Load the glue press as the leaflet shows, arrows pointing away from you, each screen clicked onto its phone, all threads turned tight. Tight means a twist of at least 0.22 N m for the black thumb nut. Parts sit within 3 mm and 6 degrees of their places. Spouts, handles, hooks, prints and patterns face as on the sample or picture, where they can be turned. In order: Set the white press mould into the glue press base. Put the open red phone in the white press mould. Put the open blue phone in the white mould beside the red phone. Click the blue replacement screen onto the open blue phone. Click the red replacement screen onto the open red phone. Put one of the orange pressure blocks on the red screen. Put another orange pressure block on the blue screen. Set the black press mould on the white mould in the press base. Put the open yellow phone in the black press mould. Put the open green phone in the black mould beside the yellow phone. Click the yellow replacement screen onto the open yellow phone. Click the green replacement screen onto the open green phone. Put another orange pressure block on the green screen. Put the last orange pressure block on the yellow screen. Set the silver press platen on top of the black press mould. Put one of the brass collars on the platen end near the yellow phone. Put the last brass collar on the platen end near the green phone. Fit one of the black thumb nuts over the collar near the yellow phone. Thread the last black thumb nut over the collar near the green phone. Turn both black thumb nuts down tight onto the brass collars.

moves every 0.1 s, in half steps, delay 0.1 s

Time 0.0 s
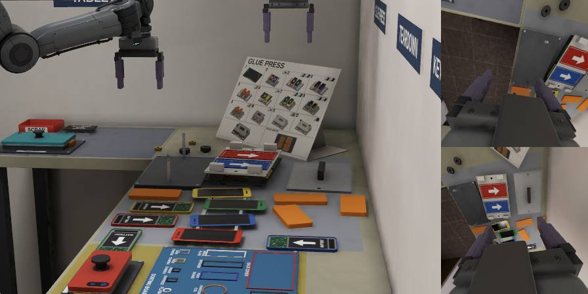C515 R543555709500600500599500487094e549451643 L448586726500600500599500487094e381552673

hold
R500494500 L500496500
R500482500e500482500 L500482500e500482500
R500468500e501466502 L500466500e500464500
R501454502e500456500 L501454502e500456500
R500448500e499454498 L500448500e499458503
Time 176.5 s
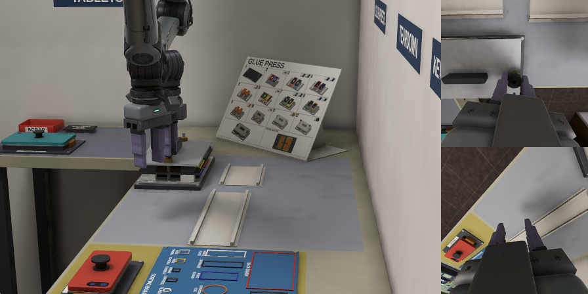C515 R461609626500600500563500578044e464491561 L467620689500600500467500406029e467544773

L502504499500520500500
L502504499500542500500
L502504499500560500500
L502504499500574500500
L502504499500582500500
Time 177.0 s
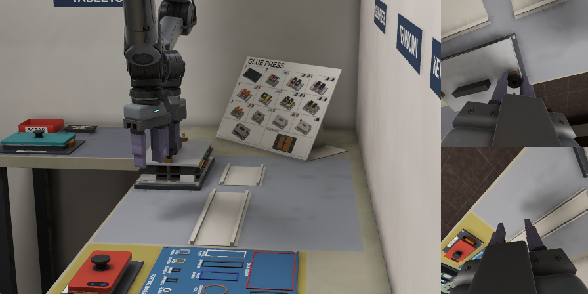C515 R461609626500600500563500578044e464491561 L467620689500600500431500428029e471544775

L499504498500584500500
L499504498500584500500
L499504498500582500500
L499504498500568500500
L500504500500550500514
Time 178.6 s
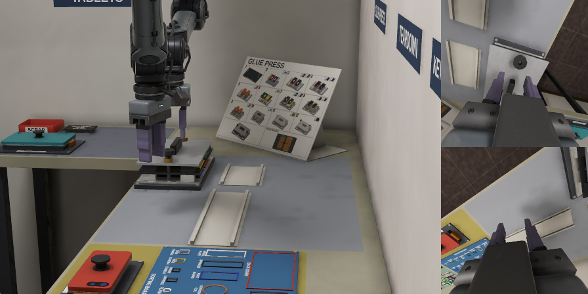C515 R462609640500600500523500597044e470500566 L471610704500600500400500496043e479540790

R504498557500408500500e563542537 L525498603500470500500
R507498558500406500500e562542543 L527506605500468500500
R504498557500406500500e559544549 L525512603500468500500
R503498558500406500500e554546555 L525516606500466500500
R503498558500406500500e545548561 L525520603500466500500
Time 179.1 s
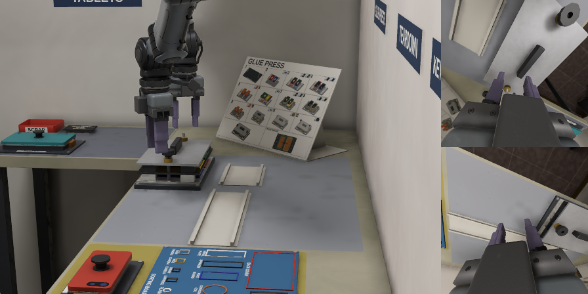C515 R464608657500600500437500577044e487513579 L479613733499600499406499465043e468526815

R504498557500406500500e535550568 L525522603502468499500
R504498557498406501500e530552574 L529524601502468499500
R504500557498406501500e528550582 L529528601500468500500e471452536
R504502557498406501500 L526534600500468500500
R506502556500408500500 L527540595502472499500
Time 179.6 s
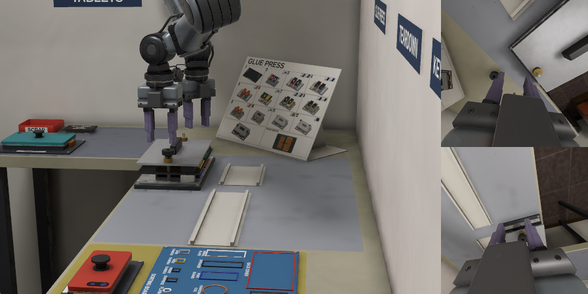C515 R465608671500600500400500506044e497526600 L485620759500600500419500441043e457513826

R503504555500414500500 L520548578500482500500
R505508554498424501500 L514554558499492498500
R503512555498448501500 L509544532
R504516550500470500500 L504530509
R502520532500486500500 L499514498
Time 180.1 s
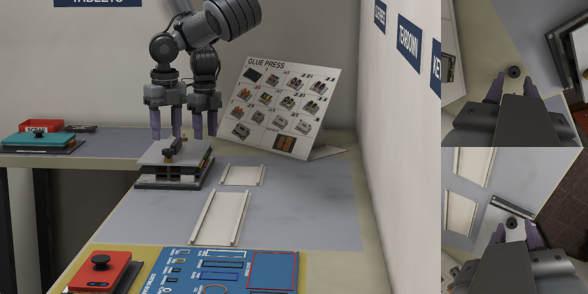C515 R467611688500600500415500447044e506530623 L489633772500600500425500434043e458512827

R501522516
R501514504 L500500500
R500504500
hold
hold
L501508502
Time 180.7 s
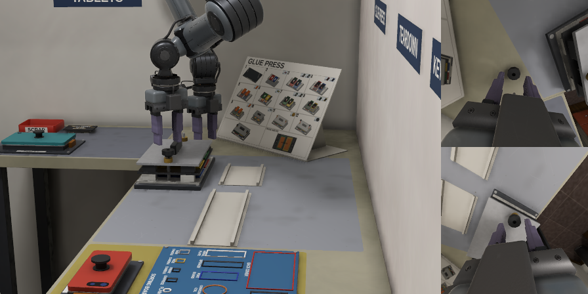C515 R467613689500600500415500447044e507530625 L489633772500600500425500434043e458513826

L501516502
L500526500
L500532500
L500526500501502502500
L501516502
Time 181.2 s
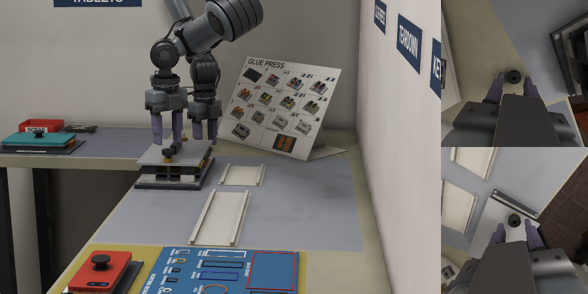C515 R467613689500600500415500447044e507530625 L489639772500600500424500435043e458517823

L500508500500500500500
hold
hold
L500500500500500500460
L500500500500500500460
L500500500500500500460
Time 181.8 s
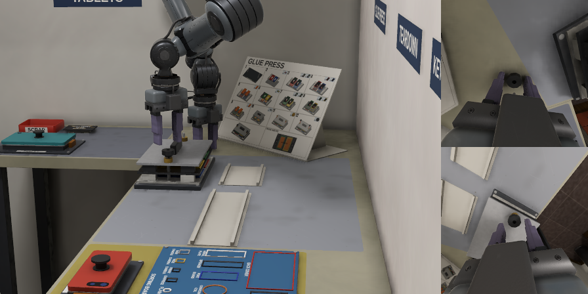C515 R467613689500600500415500447044e507530625 L489640772500600500424500435043e458517822

L500500500500500500460
hold
hold
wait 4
R500508500 L500486500
R500516500500498500500 L499472498
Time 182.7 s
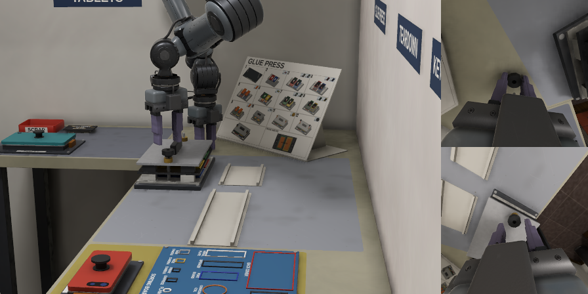C515 R467615689500600500416500446044e507530625 L489638772500600500424500435030e458516823

R501524502 L496462493500498500500
R503526501500498500500 L492456484500494500500
R500522500e499500498 L490454478500478500500
R500518500 L489458473500460500500
L484462469500442500500
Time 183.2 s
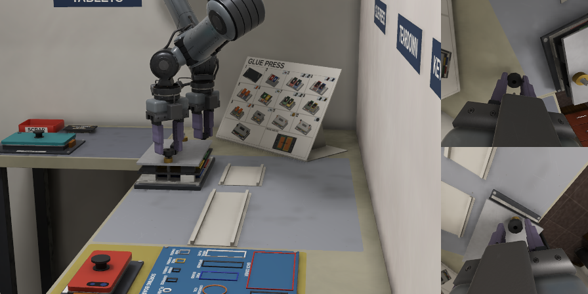C515 R467621689500600500416500445044e507530625 L486626767500600500441500419030e454512826

R500502500500500500460 L484462469500432500500
R500500500500500500460 L484464469500428500500
R500500500500500500460 L485464467500428500500
L484466465500428500500
L483466468502428499500
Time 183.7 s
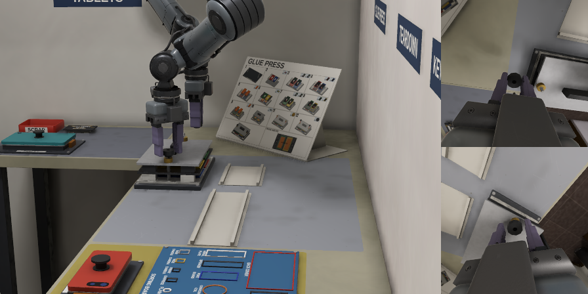C515 R467621689500600500416500445031e507530625 L482616758500600500507500400030e437511818

R500500500500500500465 L483466468502428499500e456496469
L484468465500428500500e464498471
L483468463500430500500e471502471
L483470463500436500500e484508477
L481476460500452500500e507518488
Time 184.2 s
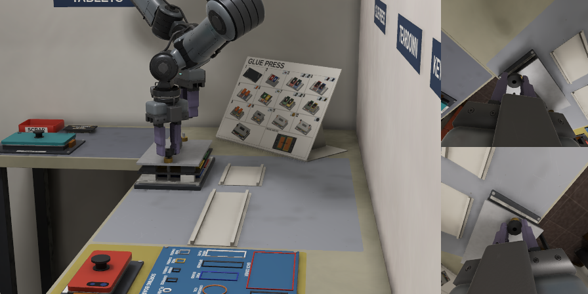C515 R467621689500600500416500445031e507530625 L477608749500600500562500422030e427511810

L484482462502470499500e523528494
L489498476502486499500e515522490
L492514488e501510487
L497514495e497504492
Le499502498
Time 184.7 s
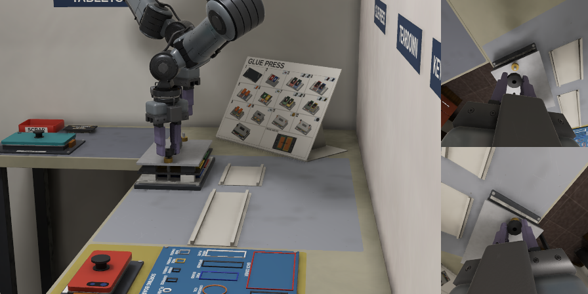C515 R467621689500600500416500445031e507529625 L474608742500600500573500431030e430515807

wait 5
L503500501
hold
hold
hold
L501508502
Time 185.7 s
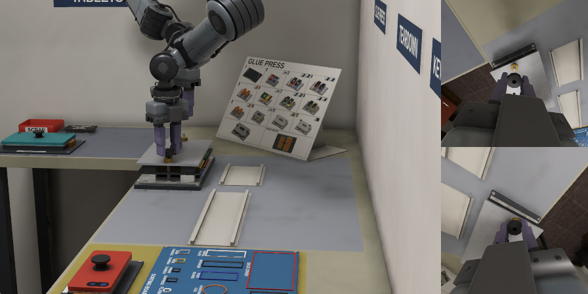C515 R467621689500600500416500445031e507530625 L475608743500600500573500431030e430515807

L501520502
L502532499
L503540501
L501536502
L498526501
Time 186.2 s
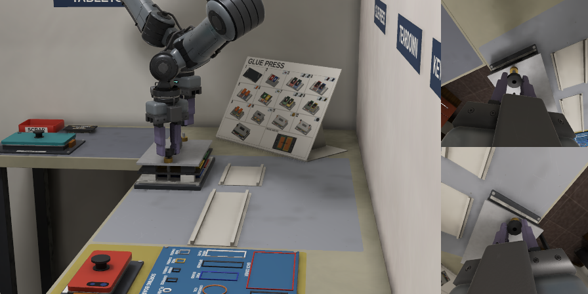C515 R467621689500600500416500445031e507530625 L475616743500600500573500431030e427517803

L500518500
L500514500
L503512501
L503510501
L504506502
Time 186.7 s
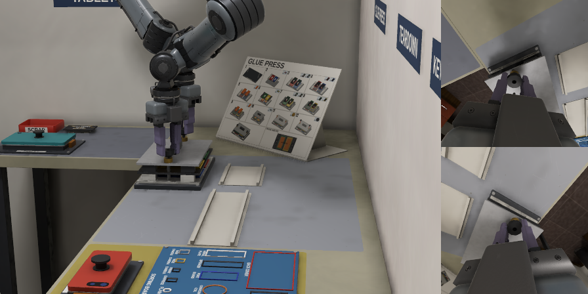C515 R467621689500600500416500445031e507530625 L475620743500600500573500431030e427517801

hold
hold
R500500500500526500500 L504504502500524500500
R500500500500554500500 L504504502500554500500
R500500500500580500500 L504504499500580500500e564512553
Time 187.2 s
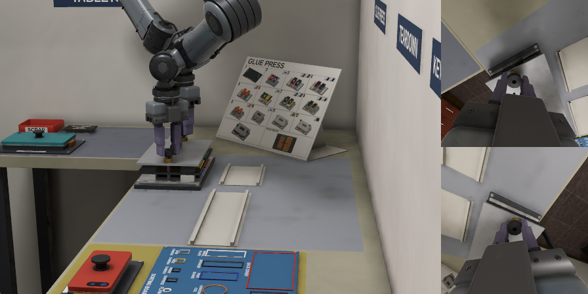C515 R467621689500600500404500471031e504531622 L474620743500600500551500414030e431518804

R500500500500598500500 L504504499500600500500
R500500500500606500500 L504504499500608500500
R500500500500608500500e420518455 L504504499500610500500
R500500500500608500500 L504504499500610500500
R500500500500610500500 L504504499500610500500
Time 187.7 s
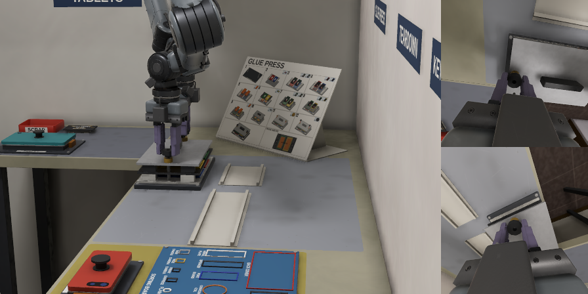C515 R467621689500600500418500558031e484536610 L474620743500600500463500407030e453520818

R500500500500610500500 L504504499500610500500
R500500500500608500500 L504504499500610500500
R500500500500608500500 L504504499500610500500
R500500500500610500500 L504504499500610500500
R500500500500610500500 L504504499500608500500
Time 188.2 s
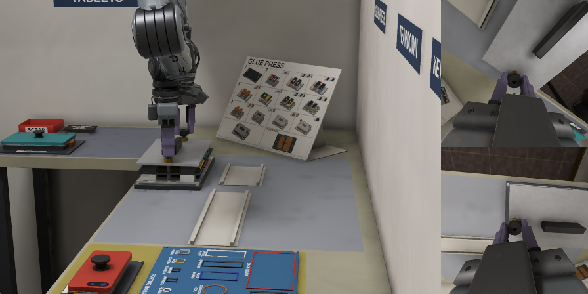C515 R467621689500600500509500600031e468537604 L474620743500600500401500485030e472521822

R500500500500608500500 L503504501500608500500
R500500500500608500500 L503504501500610500500e570502494
R500500500500608500500 L503504501500610500500
R500500500500610500500 L503504501500610500500
R500500500500610500500 L503504501500610500500
